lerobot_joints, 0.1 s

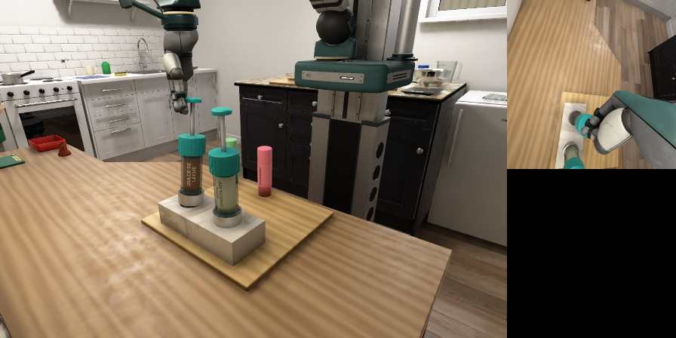R joints -2 43 79 59 125, 670 41 261, 33 50 -80, -44 -67 -60, 0, tips 12 47 117, 20 42 122, 8 52 123. Torso joints 739. Base. Camera 976 530 365, -66 -65 -38, -70 72 -2
{"j1.pos": -2.0, "j2.pos": 42.5, "j3.pos": 78.6, "j4.pos": 59.0, "j5.pos": 125.3, "grip.pos": 0, "thumb_x.pos": 12.1, "thumb_y.pos": 47.4, "thumb_z.pos": 116.7, "index_x.pos": 20.5, "index_y.pos": 41.9, "index_z.pos": 122.1, "middle_x.pos": 7.6, "middle_y.pos": 51.9, "middle_z.pos": 123.2, "t1.pos": 739.2, "forward.pos": 0.0, "left.pos": 0.0, "turn_left.pos": 0.0}

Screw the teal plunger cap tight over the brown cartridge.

{"j1.pos": -1.9, "j2.pos": 42.9, "j3.pos": 78.0, "j4.pos": 59.2, "j5.pos": 125.1, "grip.pos": 0, "thumb_x.pos": 12.1, "thumb_y.pos": 30.4, "thumb_z.pos": 119.7, "index_x.pos": 27.5, "index_y.pos": 69.9, "index_z.pos": 129.1, "middle_x.pos": 6.6, "middle_y.pos": 66.9, "middle_z.pos": 125.2, "t1.pos": 739.2, "forward.pos": 0.1, "left.pos": 0.0, "turn_left.pos": 0.0}
